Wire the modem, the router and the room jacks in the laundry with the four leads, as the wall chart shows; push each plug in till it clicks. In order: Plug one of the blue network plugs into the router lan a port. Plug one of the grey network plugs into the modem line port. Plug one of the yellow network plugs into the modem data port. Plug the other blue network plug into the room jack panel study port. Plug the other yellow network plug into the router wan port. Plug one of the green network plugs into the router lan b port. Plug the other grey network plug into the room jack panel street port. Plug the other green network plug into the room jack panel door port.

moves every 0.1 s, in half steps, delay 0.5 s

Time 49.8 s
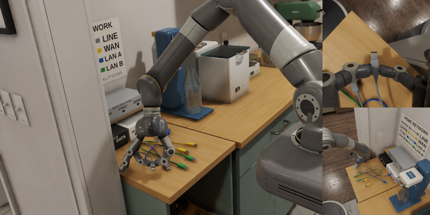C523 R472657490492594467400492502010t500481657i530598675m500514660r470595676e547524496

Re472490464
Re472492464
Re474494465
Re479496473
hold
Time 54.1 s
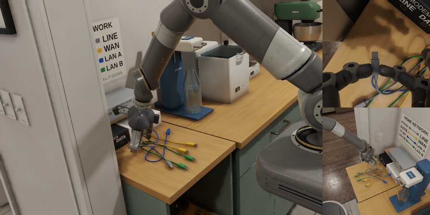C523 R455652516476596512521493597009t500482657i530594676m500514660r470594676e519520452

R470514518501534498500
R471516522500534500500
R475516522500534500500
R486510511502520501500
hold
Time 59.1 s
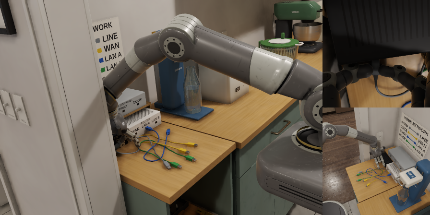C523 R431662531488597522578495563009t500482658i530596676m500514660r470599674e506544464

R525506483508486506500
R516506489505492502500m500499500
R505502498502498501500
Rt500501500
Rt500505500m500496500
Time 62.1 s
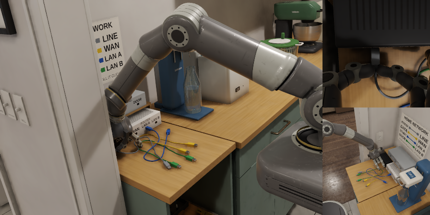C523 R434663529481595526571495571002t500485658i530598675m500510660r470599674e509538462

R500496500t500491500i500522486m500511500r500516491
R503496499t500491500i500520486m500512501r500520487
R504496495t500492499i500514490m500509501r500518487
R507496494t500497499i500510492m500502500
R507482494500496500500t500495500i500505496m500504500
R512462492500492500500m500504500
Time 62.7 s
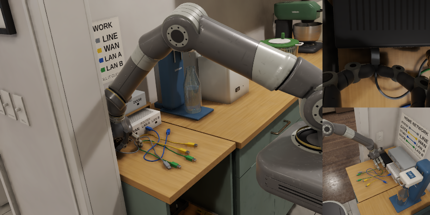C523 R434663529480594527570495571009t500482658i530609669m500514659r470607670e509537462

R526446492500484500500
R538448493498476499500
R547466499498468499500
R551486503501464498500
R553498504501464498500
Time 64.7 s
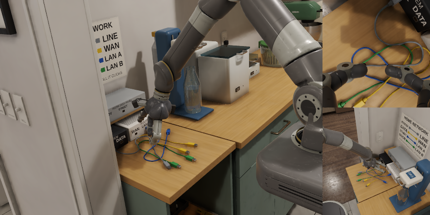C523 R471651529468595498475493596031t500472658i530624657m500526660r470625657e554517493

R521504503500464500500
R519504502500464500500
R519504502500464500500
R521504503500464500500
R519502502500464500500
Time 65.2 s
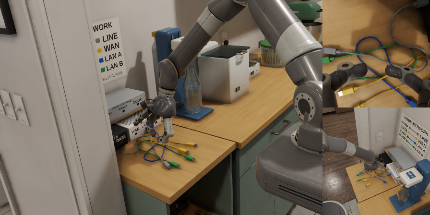C523 R477652530470595488442493581031t500472658i530624657m500526660r470625657e561522501

R518502504500464500500
R517504501500464500500
R519504502500464500500
R521504503501464498500
R518504504501464498500
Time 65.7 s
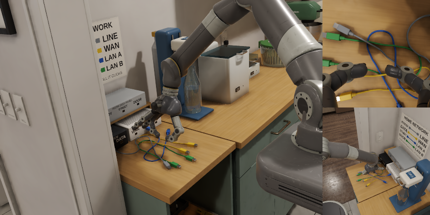C523 R482653530476595479418492556031t500472658i530624657m500526660r470625657e566526506

R517504501500464500500
R517504501500464500500
R519504502500464500500
R519504502500464500500
R519504502500464500500
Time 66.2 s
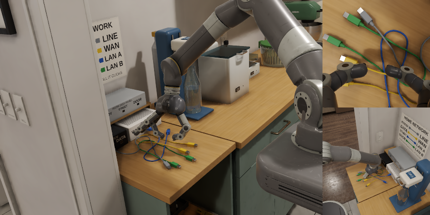C523 R488654531485595472403492524031t500472658i530624657m500526660r470625657e567530509

R517504501500464500500
R517504501500464500500
R517502501501468498500
R511500500501480498500
hold
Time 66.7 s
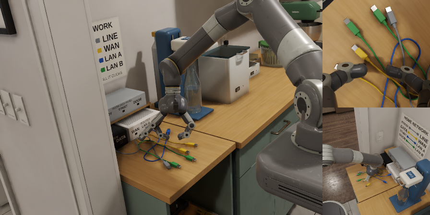C523 R493655531495595469401491489031t500472658i530624657m500526660r470625657e567533511

hold
R511518485501500503500t500504500m500496500e515500505
R519536471504500506500t500505499i500499501m500495498r500499501e525498507
R518542473t500503500i500501500m500497500r500500499
R511538485501500503500t500503499i500499501m500496498r500499501
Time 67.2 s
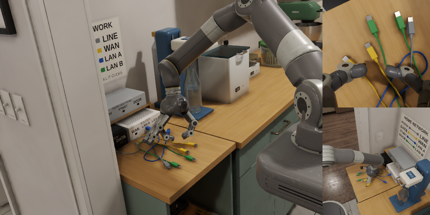C523 R497656531502595468406491466031t500472658i530624657m500526660r470625657e566534512

R504532495t500506498i500495504m500491496r500496503
R503524499t500500499i500499500m500498500r500502498
R501512498502500501500t500503499i500499500m500494499r500499500
Rt500497502m500505504r500504497
Ri500503497m500506503
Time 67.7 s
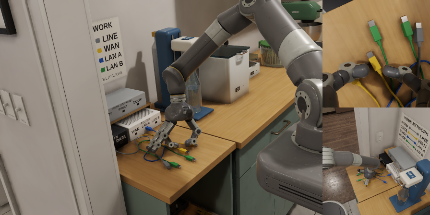C523 R500664526500595470407489466023t500476657i530625657m500522659r470622659e569536514

Rt500499502i500508493m500500501r500502498
Rt500504499i500506495m500489495r500495504
Rt500509497i500502499m500481491r500493506
Rt500510495i500496503m500482490r500492506
R500500500t500510496i500493505m500485493r500492506
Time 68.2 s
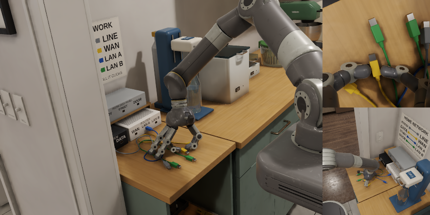C523 R500667526499596471407489466019t500478656i530616665m500520660r470624657e569537514

R500494500i500493505r500492506
R500484500t500509497i500492505m500487494r500492505
R500476500t500506498i500492505m500491496r500492505
R500470500t500505499i500492505m500493498r500492505
R500464500i500492505r500492505
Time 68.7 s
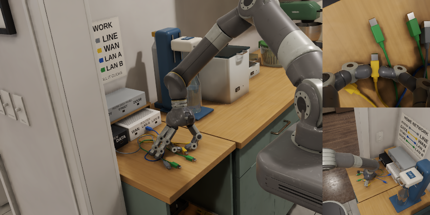C523 R500667526499596471407489466010t500480656i530615665m500514657r470616664e569537514

R500462500r500492505
R500476500m500492496r500491504
Rr500493504
hold
hold
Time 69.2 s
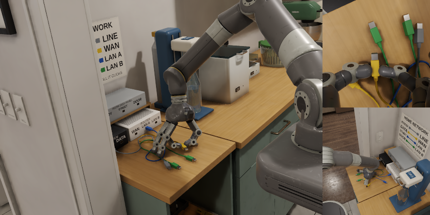C523 R500660526499596471407489466010t500481657i530604672m500514660r470605671e570532512

hold
hold
R492494492500516500500
R486486483500532500500
R486482478500538500500t500506497m500491495
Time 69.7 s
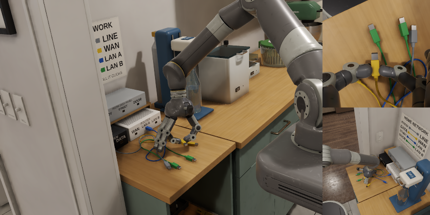C523 R500657526499596471407489466010t500481658i530600675m500514660r470596676e571531511

R485482480500538500500t500507496m500489494
R485484480500538500500t500508496m500487493
R482484481500536500500t500509495m500486492
R482486481500536500500t500510495m500484491
R480488485500538500500t500511494m500482490
R479488488500538500500
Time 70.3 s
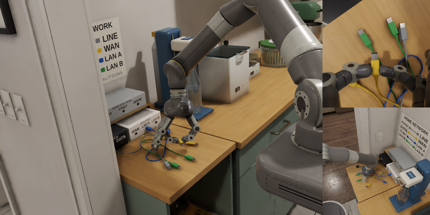C523 R497654523493596472401489488010t500481658i530600675m500514660r470596676e571526507

R478490490500536500500t500512494
R476494494501536498500
R474496495501538498500
R472498499500538500500
R471498500500536500500
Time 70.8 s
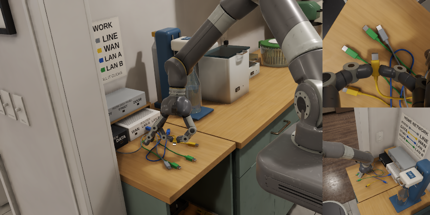C523 R492650518484596476404490524009t500482657i530600675m500514659r470596676e570519501

R471500502500536500500e481496487
R470498504500538500500
R471498502500538500500
R471498502502536501500
R471502502502536501500
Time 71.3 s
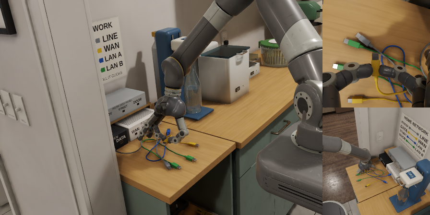C523 R484649517478596483418491557009t500482657i530600675m500514660r470596676e564516496

R472502505500538500500
R474502510501538498500
R475504511501536498500
R475506513500536500500
R476506515500538500500
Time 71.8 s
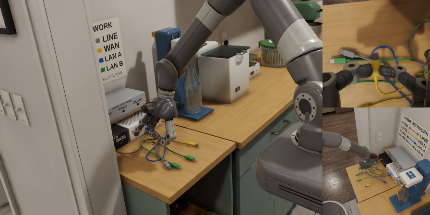C523 R476649518474596492444491582009t500482657i530600675m500514659r470596676e557514491

R477506516500538500500
R477508516500536500500
R477508518503536499500
R479508519501538498500
R477508516500538500500
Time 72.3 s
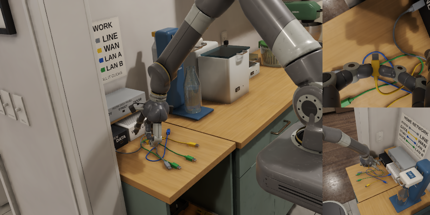C523 R469651521473596501477493597009t500482657i530600675m500514659r470596676e547515485

R479508517500536500500
R477508518500536500500
R477508518500538500500
R477510518503538499500
R477510516503536499500
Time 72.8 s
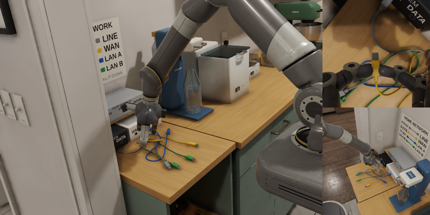C523 R462653527476597510513493599009t500482657i530600675m500514659r470596676e536518479

R477510516500536500500
R479512519500536500500
R479514519500538500500
R480512515500534500500
R488506508502520501500
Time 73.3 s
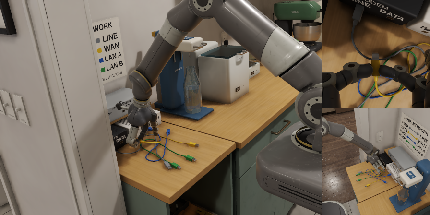C523 R456655532482597517547493588009t500482657i530600675m500514659r470596676e525524472

R497502503
Rt500510494m500484491
Rt500506497i500499500m500489495r500499500
R499502502t500505497m500492496
R491508509498500499500
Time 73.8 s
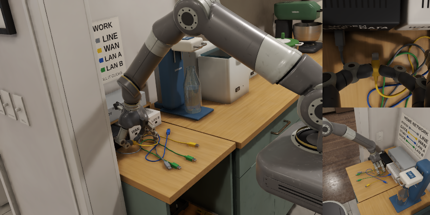C523 R450659536488597521574494568009t500482657i530600675m500514659r470596676e516531468

R482516516495500498500i500498501m500491496r500499500
R476516520i500497501
R478510521498498499500
R482504516497496501500t500506497m500490495
R485502513t500507497i500499500m500488494r500499500
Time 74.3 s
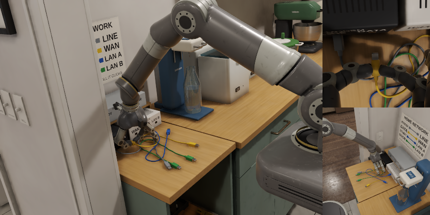C523 R450659537488597522574494567010t500482658i530599675m500515660r470595677e515533469

R485502509499502502500t500508496m500486493
R489502506501506503500t500510495m500484491
R489500504501508503500t500511494m500483490e498508505
R491500505499508502500t500510495i500499500m500484491
R494500504t500506497i500498501m500489495r500497502
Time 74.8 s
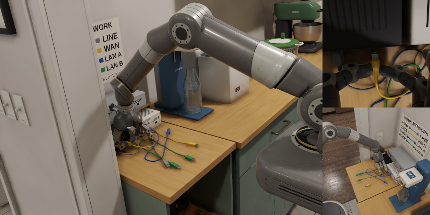C523 R445662541490598519573495568010t500482658i530596676m500515660r470596676e513540473

Ri500499501m500490495r500498501
Rt500507496m500488494
R499502502500500500500t500509496m500486493
Rt500510495m500484492
Rt500511494i500501499m500482490r500499501
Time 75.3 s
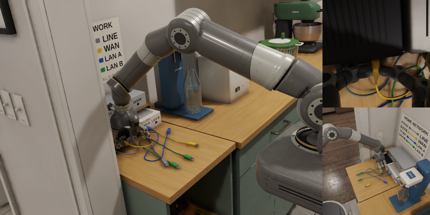C523 R442662543490598519577495563009t500482658i530594676m500514660r470596675e512543474

R496500505500502500500t500512494m500481489
R492500508500504500500
R490502507
R491500509
R492500508
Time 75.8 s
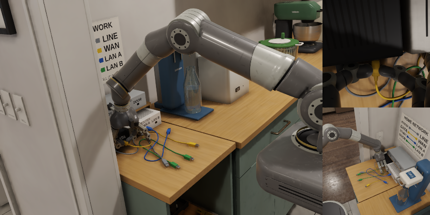C523 R442662543490598519578495563009t500482658i530594677m500514660r470595676e512543474

hold
hold
R498500504t500510495i500503499m500483491r500502499
R500500500t500505497i500513493m500491495r500513493
R500500500500500500500t500498499i500521488m500502499r500521487
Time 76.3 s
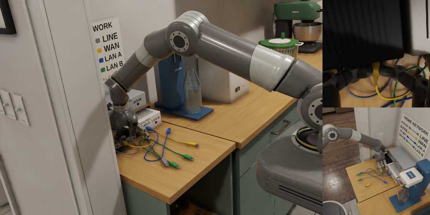C523 R441662543491598519579495561009t500482657i530595676m500514660r470596676e511544474

R502500501t500496500i500526483m500505500r500522486
R508502497505492504500t500496500m500505500r500516489
R517504492509484509500t500497501m500505501r500511492
R526504485511482509500t500497501m500502501r500506495
R527504484511484509500r500503497
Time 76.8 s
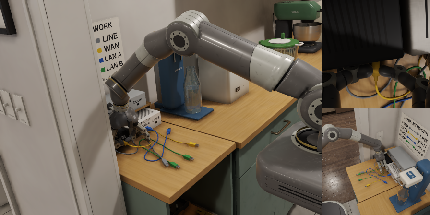C523 R441662543491598520579495561009t500482658i530602673m500515660r470602673e511544474

R518504488508490506500t500499500i500501499m500499500
Rt500501500r500503497
hold
Rt500505500m500495500r500504497
Rt500505500m500495500
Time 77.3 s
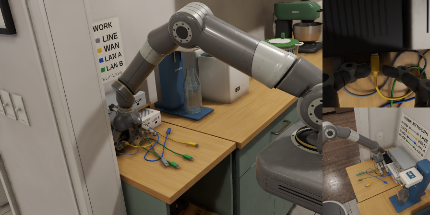C523 R445663541483595525572495569020t500478658i530624658m500521660r470624658e515535472

Rm500495500
Rt500504500m500494500
Rt500503500m500495500
Rt500504500m500495500
Rt500504500m500494500
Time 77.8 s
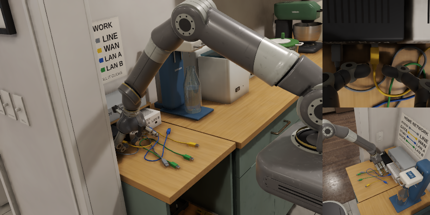C523 R446663540480594527570494571015t500479658i530623658m500518660r470623658e516534471

Rt500500499m500498499
Rt500502498i500500499m500495497r500498502
Rt500505497i500496503m500492495r500493506
Rt500506497i500492506m500490495
R497500501i500492506r500493506
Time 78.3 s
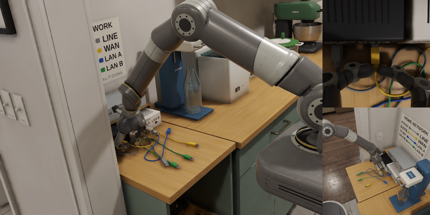C523 R446663540480594527570494571004t500484658i530623658m500511661r470625657e516534471

R496498505i500495504r500492506
R493496506i500498501r500492506
R493496506r500492506
R490494509i500499500r500492505
R488492512i500495503
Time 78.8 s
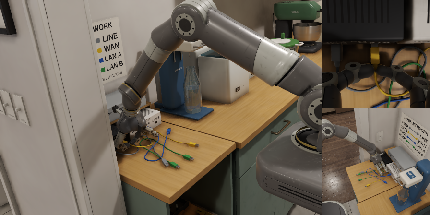C523 R446663540480594527570494571002t500485658i530613666m500510660r470619662e516534471

R485494513i500493504r500497502
R484494517i500493504r500496502
hold
R487492514501500503500i500496502r500497501
R488492512r500496502
